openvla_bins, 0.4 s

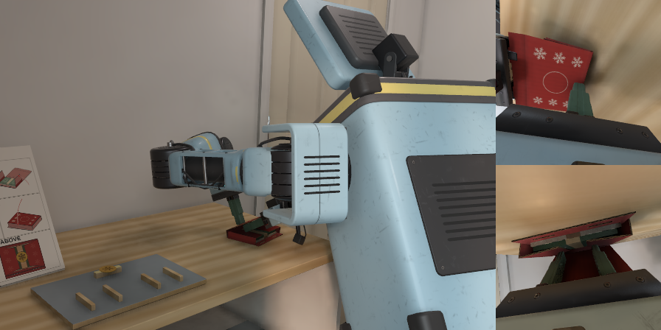R 17 170 1378, -73 39 56, -56 13 -82, 50. L -23 158 1400, 30 95 -4, -79 27 55, 0. Base. Camera 450, 4 -98 -18

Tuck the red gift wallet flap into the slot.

128 128 128 128 128 128 117 129 129 128 128 128 128 1 128 128 128
